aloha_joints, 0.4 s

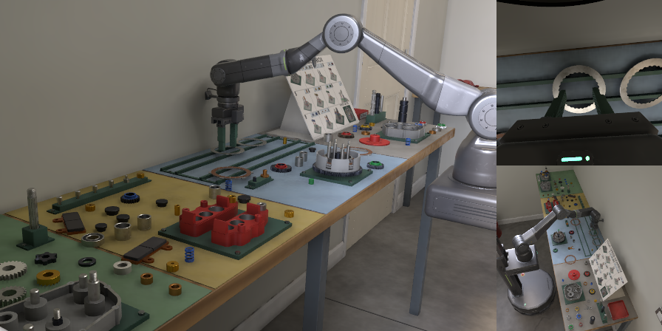R joints -17 71 32 0 77 17, 780 147 877, 0 -1 -100, -1 -100 1, 50. Torso joints 465. Base. Camera -154 1511 1283, 51 -81 -27, -84 -54 3
[-0.291, 1.243, 0.554, -0.004, 1.349, 0.299, 0.46, 0.465, 0.000, 0.000, 0.000]

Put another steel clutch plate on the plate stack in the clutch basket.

[-0.292, 1.252, 0.555, -0.005, 1.340, 0.297, 0.59, 0.465, 0.000, 0.000, 0.000]
